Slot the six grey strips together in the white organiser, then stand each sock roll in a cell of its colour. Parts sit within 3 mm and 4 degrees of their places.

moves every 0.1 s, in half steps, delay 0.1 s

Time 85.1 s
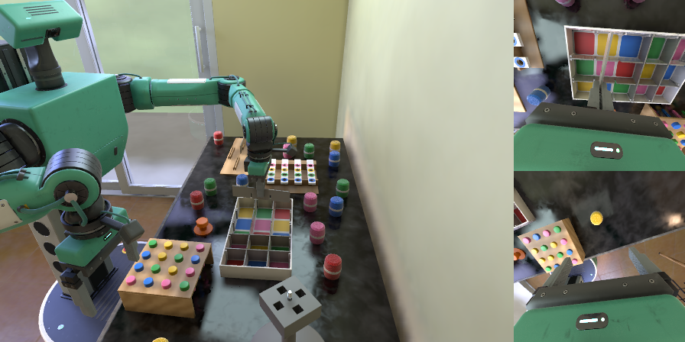C531 R432614348499600500474500403110e345573318 L496645454500600501482501402002e470589543

L499526468497490500500
L500538476
L499540488500500500500
L498534497
L498518501
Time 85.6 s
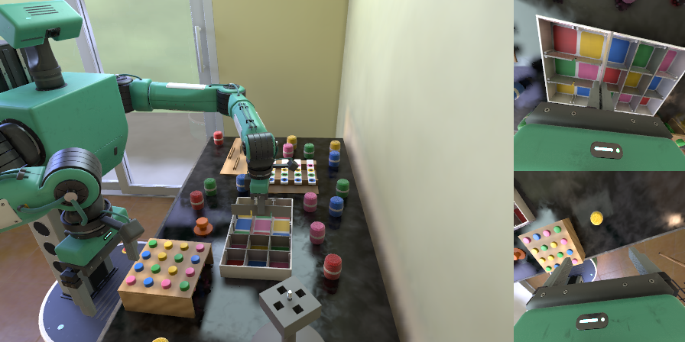C531 R432614348499600500474500403110e345573318 L497653445500600500491500400002e470594533

hold
hold
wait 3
L498496504
L499496506
hold
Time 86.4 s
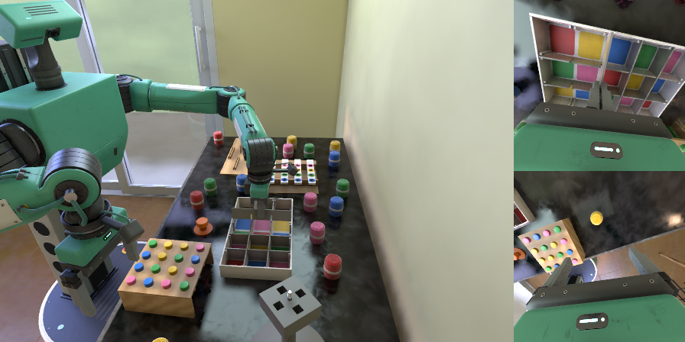C531 R432614348499600500474500403110e345573318 L496656445500600500491500400002e470596533

hold
hold
L498500501
L499502498
hold
hold
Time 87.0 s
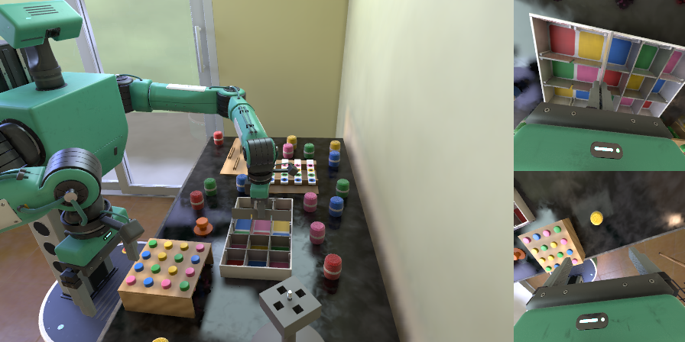C531 R432614348499600500474500403110e345573318 L497656445500600500491500400002e470596533

L498498504
hold
hold
L500502503
L500504503
